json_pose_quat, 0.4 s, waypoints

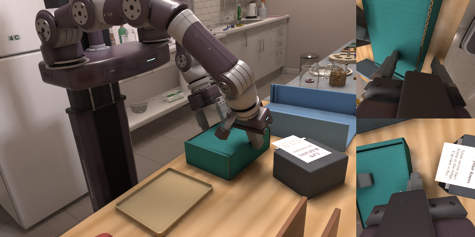R 595 13 914, 2 45 -89, 100 -3 1, 0. L 448 37 912, 43 -3 -90, -90 5 -43, 82. Base. Camera 905 -606 1283, -64 67 -39, 75 66 -9
{"right": {"position": [0.595, 0.013, 0.914], "rotation": [0.160, -0.696, -0.680, -0.169], "gripper": 0.000}, "left": {"position": [0.448, 0.037, 0.912], "rotation": [0.152, -0.671, 0.708, -0.162], "gripper": 0.082}, "base": [0.000, 0.000, 0.000]}

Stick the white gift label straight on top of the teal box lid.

{"right": {"position": [0.599, -0.001, 0.973], "rotation": [0.163, -0.697, -0.676, -0.173], "gripper": 0.003}, "left": {"position": [0.474, 0.039, 0.999], "rotation": [0.179, -0.622, 0.727, -0.229], "gripper": 0.070}}
